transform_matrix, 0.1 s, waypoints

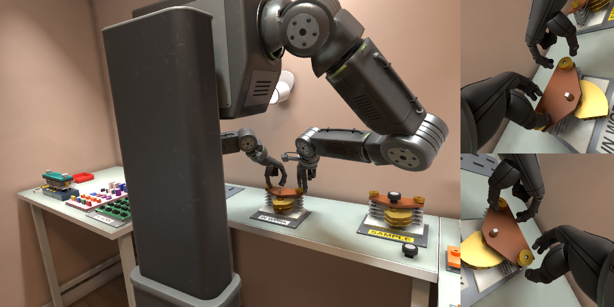R 420 -83 100, 1 0 -100, 91 42 0, 36, tips 10 16 104, 20 64 105, 5 65 106, -8 34 56, -18 33 50. L 423 21 100, 1 0 -100, -82 58 -1, 34, tips 15 -17 104, 20 -64 105, 5 -64 105, -8 -34 56, -18 -32 50. Base. Camera -468 -364 425, 83 53 -20, 52 -85 -8
right matrix: -0.422 0.907 0.005 0.420 0.907 0.422 -0.003 -0.083 -0.005 0.003 -1.000 0.100; gripper: 0.036; thumb: 0.010 0.016 0.104; index: 0.020 0.064 0.105; middle: 0.005 0.065 0.106; ring: -0.008 0.034 0.056; little: -0.018 0.033 0.050
left matrix: -0.576 -0.817 0.008 0.423 -0.818 0.576 0.000 0.021 -0.004 -0.006 -1.000 0.100; gripper: 0.034; thumb: 0.015 -0.017 0.104; index: 0.020 -0.064 0.105; middle: 0.005 -0.064 0.105; ring: -0.008 -0.034 0.056; little: -0.018 -0.032 0.050
base: 0.000 0.000 0.000

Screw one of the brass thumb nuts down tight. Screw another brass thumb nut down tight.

right matrix: -0.420 0.908 -0.002 0.409 0.908 0.420 0.000 -0.074 0.001 -0.002 -1.000 0.100; gripper: 0.038; thumb: 0.012 0.014 0.105; index: 0.020 0.065 0.105; little: -0.017 0.033 0.049
left matrix: -0.580 -0.815 0.005 0.418 -0.815 0.580 -0.003 0.042 0.000 -0.006 -1.000 0.100; gripper: 0.036; thumb: 0.013 -0.014 0.104; little: -0.018 -0.032 0.049
